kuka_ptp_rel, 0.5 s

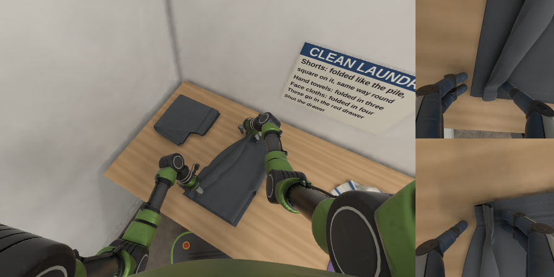R joints 11 21 54 40 -54 98, 632 -278 827, 11 -8 -99, -64 -77 -1, 60, tips 0 -39 145, 12 38 147, -12 38 146. L joints -19 -4 86 38 -93 73, 366 48 826, -1 0 -100, -57 -82 0, 60, tips 0 39 145, 12 -38 147, -12 -38 147. Torso joints 771. Base. Head -5 60. Camera 100 -7 1760, 50 -4 -87, -9 -100 0

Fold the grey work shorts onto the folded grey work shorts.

R: PTP_REL {A1 -4.17, A2 -0.60, A3 0.93, A4 -1.51, A5 2.28, A6 4.23}
R: GRIP(59.9)
L: PTP_REL {A1 2.88, A2 3.55, A3 -3.78, A4 -0.72, A5 -1.50, A6 -2.48}
